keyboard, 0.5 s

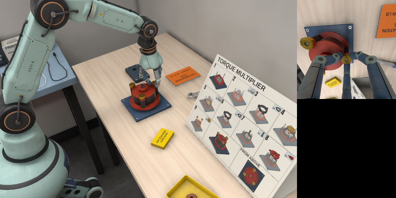R -70 696 989, 1 100 0, 99 -1 -12, 20, tips 0 -18 146, 16 8 146, -15 10 146. Base. Camera 791, -8 62 78, 99 14 0

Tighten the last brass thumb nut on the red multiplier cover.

> a1 r1 e37 x15 index -1 1 0
